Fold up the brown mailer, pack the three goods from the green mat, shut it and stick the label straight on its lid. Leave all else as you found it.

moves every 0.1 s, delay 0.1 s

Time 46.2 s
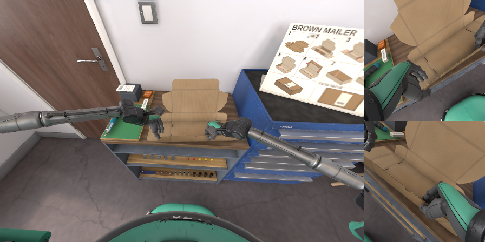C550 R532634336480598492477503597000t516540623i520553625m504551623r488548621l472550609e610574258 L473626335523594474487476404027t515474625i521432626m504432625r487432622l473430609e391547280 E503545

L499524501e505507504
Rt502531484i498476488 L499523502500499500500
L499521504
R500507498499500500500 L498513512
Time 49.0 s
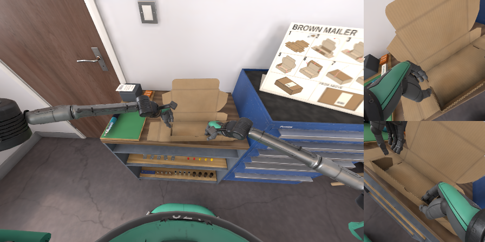C550 R532633336480598493477502597000t516540623i521553625m504551623r488548621l472550609e610573258 L483620353525596491489494401027t515474625i521432626m504432625r487431621l473430609e399548288 E503545

L464497514511498497500
L460504518515497496500
L465506519515497495500
L479505512509499497500
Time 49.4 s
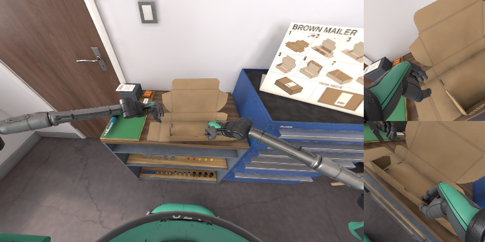C550 R533633336480598493477502597000t516540623i521553625m504551623r488548621l472550609e610573258 L468620361531595511493514401027t515474625i521432626m504432625r487431621l473430609e391550279 E503545

Ri497475487m500496499
hold
hold
hold
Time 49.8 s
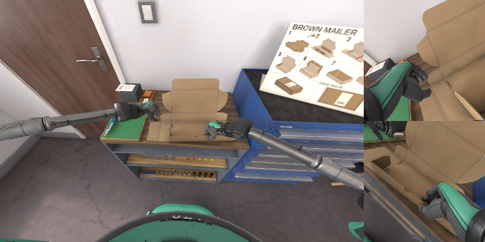C550 R532633336480598493477502597000t516540623i521552626m504551624r488548621l472550609e610573258 L466621362531594514493517402027t515474625i521432626m504432625r487431621l473430609e390551277 E503545

hold
L493505509507498498500
L486510517513497496500
L489515519513498496500
L496519519509499497500
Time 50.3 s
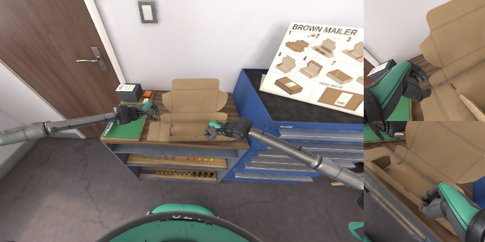C550 R532633336480598493477502597000t516540623i521552626m504551624r488548621l472550609e610573258 L462623367534591525496528404027t515474625i521432626m504432625r487431621l473430609e390557275 E503545

L503524516505499499500e514520504
L506526511
L510523504
L513520497
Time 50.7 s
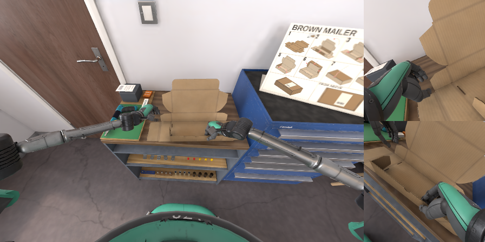C550 R532634336480598493477502597000t516539623i521552626m504551624r488548621l472550609e610574258 L464633372535588531497534406027t515474625i521432626m504432625r487431621l473430609e396566277 E503545

L510512488
Rt500531484i497475486m500496498 L505504481499500500500
L505499480494500500500
L506496483488500501500t500504500
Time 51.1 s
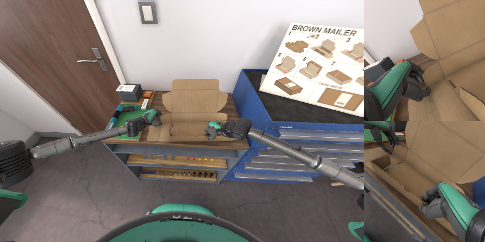C550 R532634336480598493477502597000t516539623i521552625m504550624r488548621l472550609e610574258 L468637367535589530497533406024t515471624i521432626m504432625r487431621l473430609e395567275 E503545

L507494485485500501500t500503500
L509494486486500502500t500501500
L518492484492499505500e504487512
L527491483498499508500
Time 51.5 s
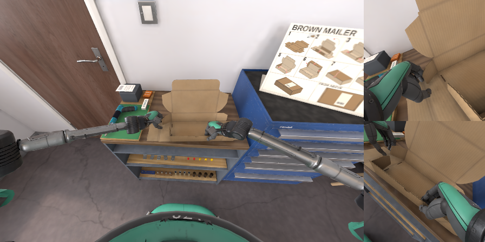C550 R532634336480598493477502597000t516539623i521552625m504550624r488547621l472550609e610574258 L471635359533594513498515401028t515475624i521431626m504432625r487431621l473430609e395560279 E503545

L532494489504499509500i501502499
L534499497507499508500
L532502505509499507500
L528504511509498507500i500501500e529513516
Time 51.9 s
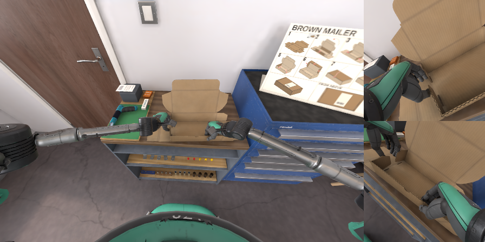C550 R532634336480598493477502597000t516539623i521552625m504550624r488547621l472550609e610574258 L484633356521596520497520402027t515475624i521433625m504432625r487431621l473430609e404565285 E503545

L522504516508498507500
L516504517506499506500t500499500
L510504514504499503500i500499500
Ri497474485m501496498r501497499 L504503509
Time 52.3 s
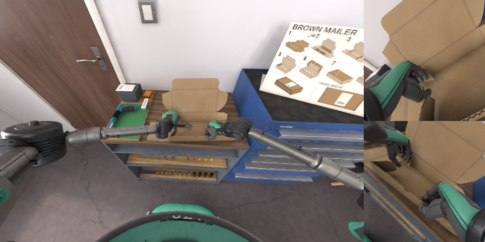C550 R532633336480598493477502597000t516539623i521552625m504550624r488547621l472550609e610573258 L492634362511595530497530405026t515474624i521434625m504432625r487431621l473430609e414568290 E503545

L497498498498500499500i500499500
L491493488496501497500
L484487486494502495500i500499501
L479482488493502494500i500498501
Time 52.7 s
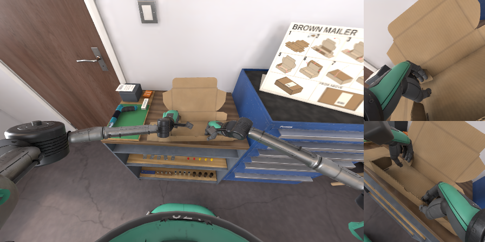C550 R532633336480598493477502597000t516539623i521552625m505550624r488547621l472550609e610573258 L491633360514595527498528404026t515474624i521433625m504432625r487431621l473430609e408566287 E503545

L477479494493501494500i500499500
L478479499493501494500e476478491
L483477501494501496500
L489477502496501497500
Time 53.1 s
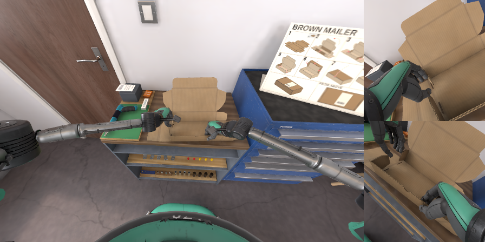C550 R532634336480598493477502597000t516539623i521552625m505550624r488547621l472550609e610573258 L481624357523596518498519402027t515474624i521432625m504432625r487431621l473430609e398557283 E503545

L496485501
L499495501
hold
hold
